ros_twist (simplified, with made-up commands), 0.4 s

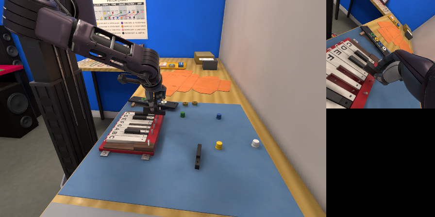R 439 -259 93, 0 0 -100, 3 100 0, 7, tips 13 30 104, 19 50 105, 6 49 105, -8 35 47, -19 35 42. Base. Camera 557 -805 374, -13 88 -46, 99 14 -2

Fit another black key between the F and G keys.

twist: {linear: {x: -0.095, y: -0.040, z: 0.001}, angular: {x: 0.00, y: 0.00, z: 0.05}}
gripper: {position: 0.000}
thumb: {thumb_x: -0.003, thumb_y: 0.000, thumb_z: 0.000}
index: {index_x: 0.000, index_y: 0.000, index_z: 0.000}
middle: {middle_x: 0.000, middle_y: 0.000, middle_z: 0.000}
ring: {ring_x: 0.000, ring_y: 0.000, ring_z: 0.000}
little: {little_x: 0.000, little_y: 0.000, little_z: 0.000}
cmd_vel: {linear: {x: 0.000, y: 0.000}, angular: {z: 0.000}}
